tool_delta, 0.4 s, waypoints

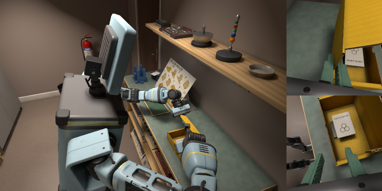R 181 742 608, -6 86 51, 97 -7 23, 44. L 238 744 782, 29 60 -74, -96 14 -26, 6. Base. Camera 848, -2 55 83, 100 3 0

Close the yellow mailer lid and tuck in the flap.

R568473470494468496500 L496514503519500525494 B500500500
